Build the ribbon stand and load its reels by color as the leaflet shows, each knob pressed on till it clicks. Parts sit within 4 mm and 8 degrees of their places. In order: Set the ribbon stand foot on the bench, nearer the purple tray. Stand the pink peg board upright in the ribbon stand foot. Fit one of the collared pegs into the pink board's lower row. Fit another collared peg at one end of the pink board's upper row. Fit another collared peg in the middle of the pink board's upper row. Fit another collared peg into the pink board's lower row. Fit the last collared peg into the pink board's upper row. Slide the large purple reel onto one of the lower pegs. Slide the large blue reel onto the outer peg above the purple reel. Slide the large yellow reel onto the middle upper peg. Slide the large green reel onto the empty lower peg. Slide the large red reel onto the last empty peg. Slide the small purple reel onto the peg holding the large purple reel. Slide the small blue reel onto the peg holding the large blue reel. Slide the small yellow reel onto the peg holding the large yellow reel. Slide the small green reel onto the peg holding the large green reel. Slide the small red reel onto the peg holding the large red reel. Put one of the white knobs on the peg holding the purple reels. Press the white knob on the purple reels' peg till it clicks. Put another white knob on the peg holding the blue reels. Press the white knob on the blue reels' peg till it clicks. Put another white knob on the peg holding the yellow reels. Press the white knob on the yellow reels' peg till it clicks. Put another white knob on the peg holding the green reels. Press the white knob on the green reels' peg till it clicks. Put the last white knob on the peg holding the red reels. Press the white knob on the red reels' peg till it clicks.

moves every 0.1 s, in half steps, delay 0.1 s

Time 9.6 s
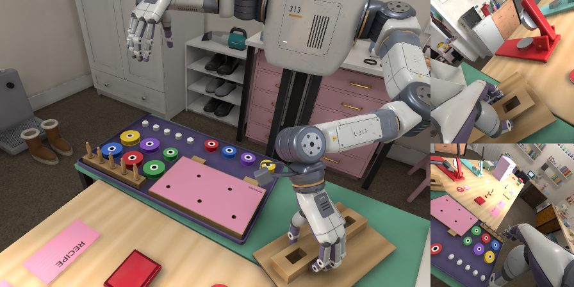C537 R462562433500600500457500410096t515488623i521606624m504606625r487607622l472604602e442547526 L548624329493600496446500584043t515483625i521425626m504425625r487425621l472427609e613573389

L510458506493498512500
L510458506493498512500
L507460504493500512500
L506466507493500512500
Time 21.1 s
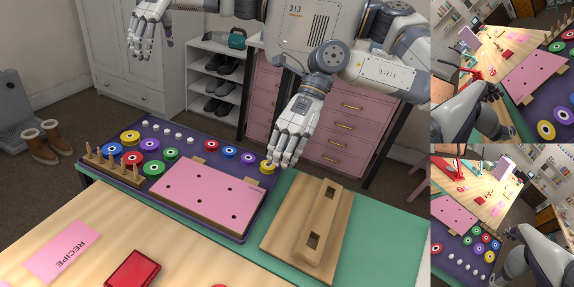C537 R462562433500600500457500410096t515488623i521606624m504606625r487607622l472604602e442547526 L540599379500600502557498582069t515495624i521411626m504411625r487410622l473409609e637563385

L489496505500484500500
hold
hold
hold
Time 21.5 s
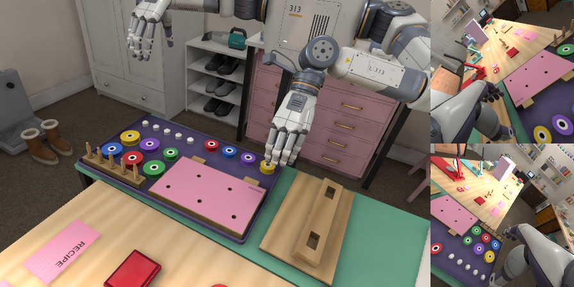C537 R462562433500600500457500410096t515488623i521606624m504606625r487607622l472604602e442547526 L538598380500600502549498587069t515495624i521411626m504411625r487410622l473409609e631564385

Lt505498501i500497499m500499500
Lt532480499i501482496m500489501r500496500l499499500
Lt553454487i503467489m500468498r499484498l497493497
Lt551432468i505456478m500453490r497464491l493485493
Lt518423454i504467480m501454481r496458484l490475483
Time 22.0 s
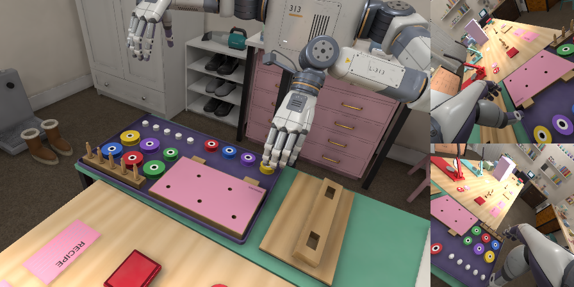C537 R462562433500600500457500410096t515488623i521606624m504606625r487607622l472604602e442547526 L538598380500600502549498587065t557469620i523387619m504390626r487401621l471406607e632564385

Lt489440460m501467480r496466482l491477482
Li501492492r498480484
Lt491490493i499500500m500495495
Lt497505505i494521517m499522515r500505504l498498497
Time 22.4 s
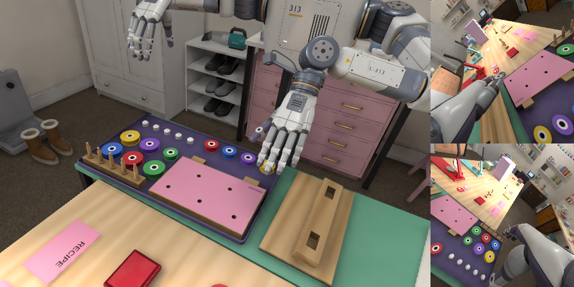C537 R462562433500600500457500410096t515488623i521606624m504606625r487607622l472604602e442547526 L538598380500600502549498587029t559399575i526360601m505348604r483359601l462383592e632564385

Lt495520512i491555528m499570519r502544521l501519511
Lt484534512i492580522m501599487r505589504l509559508
Lt472544503i497570508m502582458r507590465l515576480
Lt471538495i500541497m503540455r506557447l513557458
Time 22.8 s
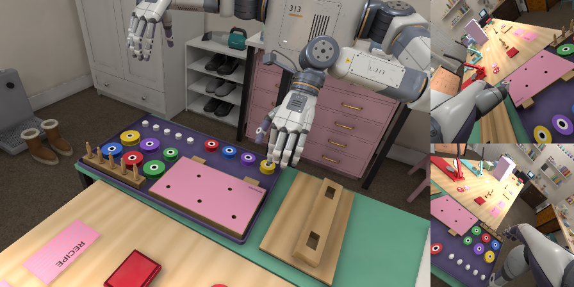C537 R462562433500600500457500410096t515488623i521606624m504606625r487607622l472604602e442547526 L538598380500600502549498587000t548422588i516424629m504436613r486425617l467422605e632564385

Lt479525495r503517460l509522461
Lt489512495m500502493
Lt496503497m500500495r500500496l501500494
Rt505503501i500503499 Lt498501499i501503499m500500496
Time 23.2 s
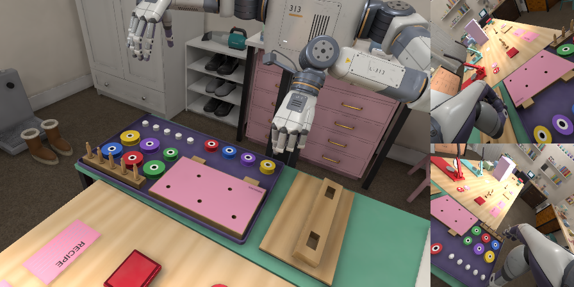C537 R462562433500600500457500410096t515488623i521606624m504606625r487607622l472604602e442547526 L538598380500600502549498587000t523454583i517450625m506457578r490460567l477461561e632564385

Rt534524502i501513494m500508499r500503499 Lt499501498
Rt557554489i503522488m500522494r499512496l498504497
Rt554581469i505532477m500536486r497525488l494507495 Lt499501498
Rt517589453i505526479m500533484r496528483l491513489
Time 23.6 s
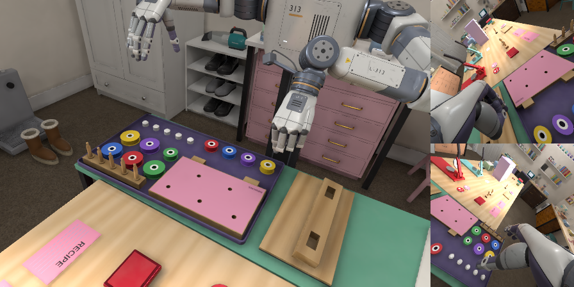C537 R462562433500600500457500410085t561520621i523621617m504621623r487614619l471605602e442547526 L538598380500600502549498587000t522455580i518452624m506456574r490460566l478462560e632564385

Rt486568460i503515486m501521486l490516486
Ri501506494m501512489r498510492l493512489
Rt487513492i500501499m500505495l497506494
Rt495499505i501497503m500483512r500492507l499501498
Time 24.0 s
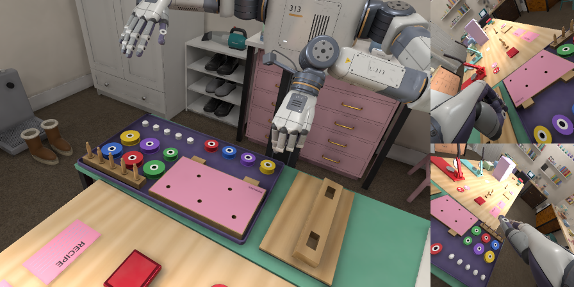C537 R462562433500600500457500410029t560601576i526640602m505650605r483639603l461620589e442547526 L538598380500600502549498587000t521456580i518452624m506456574r490460566l478461560e632564385

Rt493489513i502486512m500424520r502451519l502476514
Rt485482517i503479515m501393484r506407496l511434509
Rt478482513i502475515m501412448r507410451l517420476
Rt480488506m501460445r504446441l512444454
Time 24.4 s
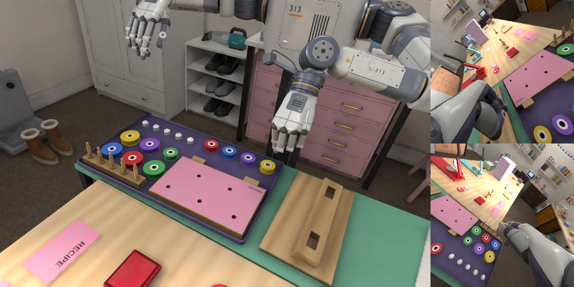C537 R462562433500600500457500410000t548589591i529623615m505558612r488567616l469575605e442547526 L538598380500600502549498587000t521456580i518452624m506456574r490460566l478461560e632564385

Rt489492503l507481457
Rt496497501m500500492l503499483
Rt500497501m500501494r500501494l501501495
Rr500502496l501500497
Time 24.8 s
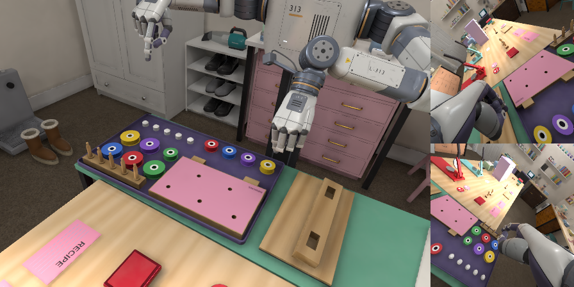C537 R462562433500600500457500410000t532579595i529611621m505539568r490536563l478537558e442547526 L538598380500600502549498587000t521456580i518452624m506456574r490460566l478461560e632564385

R506502499499500496500t500499500
R513504495497502488500r500501499
R523506493495504479500
R532506488495508470500
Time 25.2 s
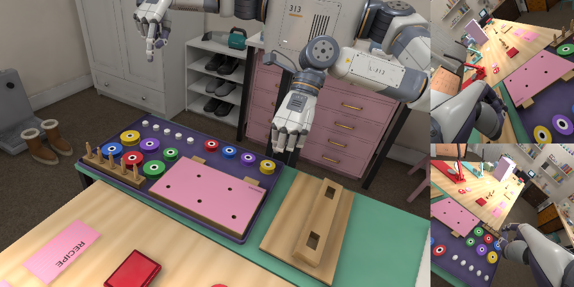C537 R464562432505600499456501410000t532578595i529611621m505540564r490538559l478537555e442547526 L538598380500600502549498587000t521456580i518452624m506456574r490460566l478461560e632564385

R544506486495510460500e499498502
R554504483493512450500e501496506
R558498484492516440500e501498514
R564490483494520432500e502502508
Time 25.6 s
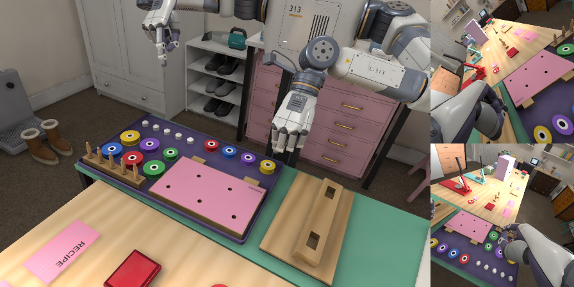C537 R475563429535593493451511413000t532578595i529611621m505540564r490538559l478537555e442547526 L538598380500600502549498587000t521456580i518452624m506456574r490460566l478461560e632564385

R565480481498526422500e500504510
R565470479502530413500e500504510
R560458476506536402500e501502514
R549444474512540394500e501504514
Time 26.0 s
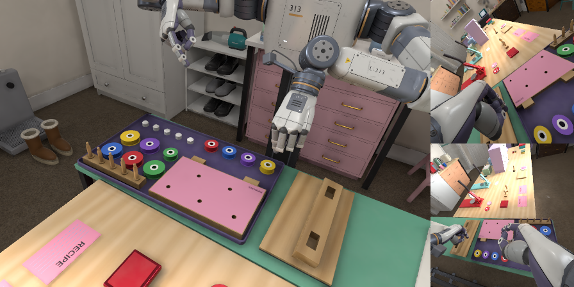C537 R490557425578560481450541423000t532578595i529611621m505540564r490538559l478537555e442547528 L538598380500600502549498587000t521456580i518452624m506456574r490460566l478461560e632564385

R532434470519542387500e501502512
R511428467524544382500e503504512
R487426462531548376500e502504516
R463432457537548368500e502504510
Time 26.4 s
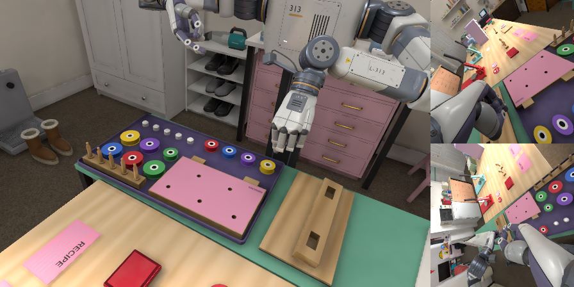C537 R496540417590492457481581445000t532578595i529611621m505540564r490538559l478537555e442548530 L538598380500600502549498587000t521456580i518452624m506456574r490460566l478461560e632564385

R442440452540546363500e501506506
R426456447543542359500e500502498
R419480443545538358500e498502492
R416506437547536358500
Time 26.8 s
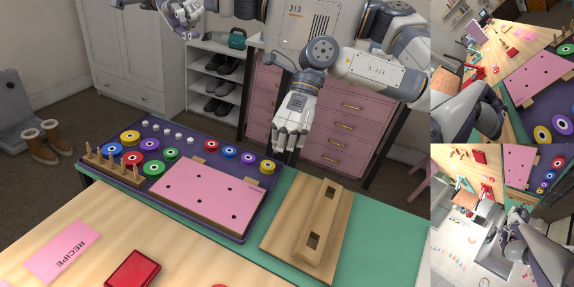C537 R482527406534445424552579466000t532578595i529611621m505540564r490538559l478537555e442549531 L538598380500600502549498587000t521456580i518452624m506456574r490460566l478461560e632564385

R420534437549534357500
R424560440549532359500
R434582446550532363500
R447600457550534369500
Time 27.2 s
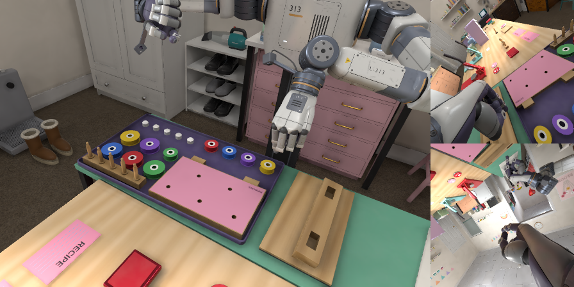C537 R462537392467478408593510464000t532578595i529611621m505540564r490538559l478537555e442550526 L538598380500600502549498587000t521456580i518452624m506456574r490460566l478461560e631564385

R460610468549536376500
R473620480549538382500
R486622491547540393500
R498620500546540399500e500502471
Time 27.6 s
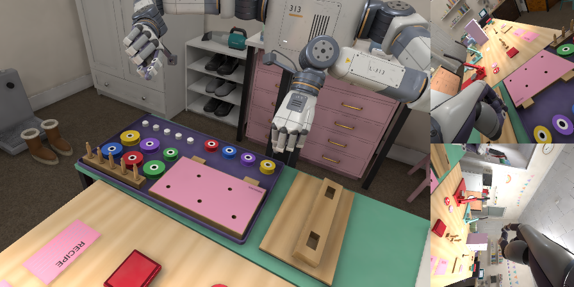C537 R454563387455547424562455436000t532578595i529611621m505540564r490538559l478537555e441551520 L538598380500600502549498587000t521456580i518452624m506456574r490460566l478461560e631564385

R509610510543540410500e500496473
R514598517542540423500e500500475
R520590522539538431500e501504477
R522576524535534440500e501502479
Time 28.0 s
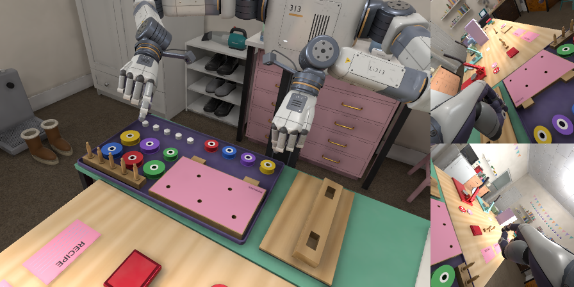C537 R457588390481588455509456410000t532578595i529611621m505540564r490538559l478537555e441552514 L538598380500600502549498587000t521456580i518452624m506456574r490460566l478461560e632564385

R522564524532530452500e500496484
R521552522528526461500
R517540519524522470500
R514528515518516479500
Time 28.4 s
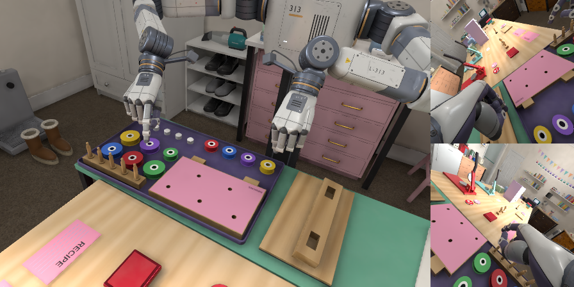C537 R462601396506597477478479405000t532578595i529611621m505540564r490538559l478537555e442552510 L538598380500600502549498587000t521456580i518452624m506456574r490460566l478461560e632564385

R509518510511510487500
R503508505
R500502502501502498500
hold
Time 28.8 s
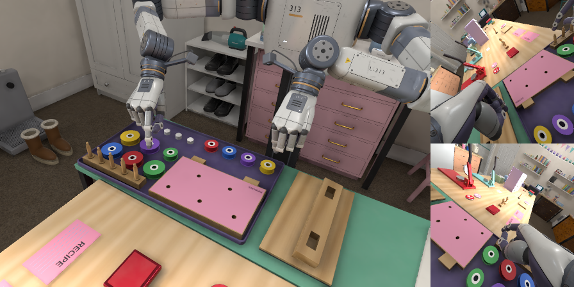C537 R464604398513598483471488405000t532578595i529611621m505540564r490538559l478537555e442553509 L538598380500600502549498587000t521456580i518452624m506456574r490460566l478461560e632564385

hold
R499516496 L500506498499502504500
R499536494 L497514497496506511500
R496554493 L495524495494510520500
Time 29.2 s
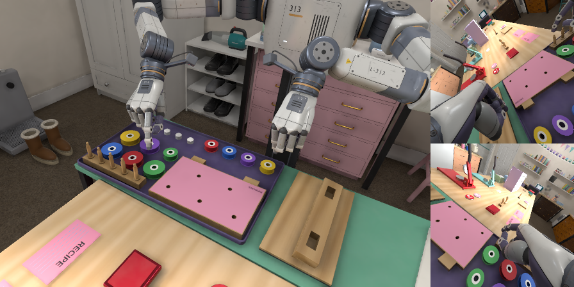C537 R463606398513598483470488405000t532578595i529611621m505540564r490538559l478537555e442553509 L538599379498600501550500587000t521456580i518452624m506456574r490460566l478461560e632564385

R494558491 L495530495493514524500
R496546493e503512487 L495536495494516526500
R499532496 L494544493492516528500
R500516498 L495556495494514526500e548538522
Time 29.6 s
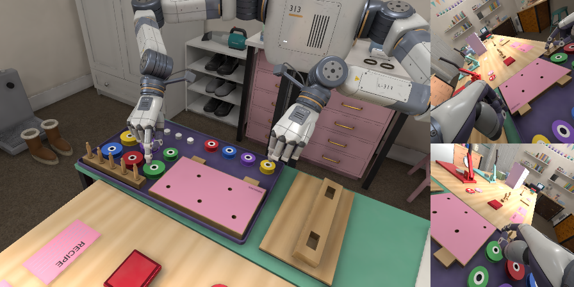C537 R463616396513598484470488405000t532578595i529611621m505540564r490538559l478537555e442557507 L536605378481598498557513581000t521456580i518452624m506456574r490460566l478461560e640570388

L495562497495512522500
L497552497497506515500
L500538498
L500520500
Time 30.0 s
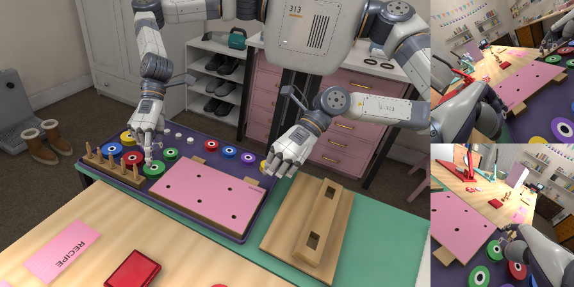C537 R463618396513598483470488405000t532578595i529611621m505540564r490538559l478537555e442558506 L534616377468595496560523576000t521456580i518452624m506456574r490460566l478461560e648578392

hold
hold
hold
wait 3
L497514495498500500500
